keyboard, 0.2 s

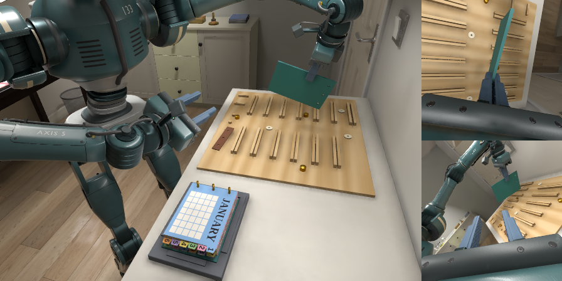R -34 287 564, 62 5 78, 65 53 -55, 40. L 271 329 795, -14 92 37, 42 -28 86, 3. Base. Camera 521, -3 56 83, 100 6 0

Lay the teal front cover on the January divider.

L> a34 r7 s13 i4 q15 j2 x2
